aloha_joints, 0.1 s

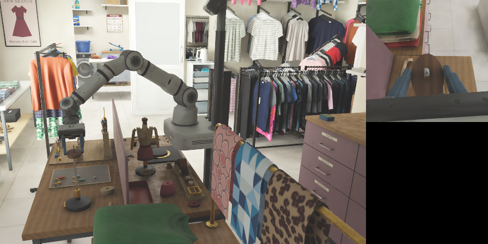R joints -20 52 75 56 55 70, 663 384 263, -6 70 -71, 100 9 0, 58. Torso joints 608. Base. Camera 565 1736 786, -26 -92 -29, -96 27 2
[-0.353, 0.909, 1.306, 0.981, 0.961, 1.224, 0.53, 0.608, 0.000, 0.000, 0.000]

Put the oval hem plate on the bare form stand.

[-0.353, 0.973, 1.306, 1.021, 0.925, 1.156, 0.44, 0.607, 0.000, 0.000, 0.000]
